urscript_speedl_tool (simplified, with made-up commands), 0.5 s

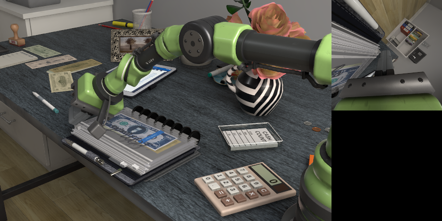R -194 388 809, -71 65 27, -70 -58 -42, 0. Camera 1199, 0 42 91, 100 1 0

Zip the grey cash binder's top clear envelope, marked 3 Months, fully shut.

speedl(in_tool([0.022, -0.014, -0.004, -0.01, 0.03, -0.01]), a=5)
rq_move(255)
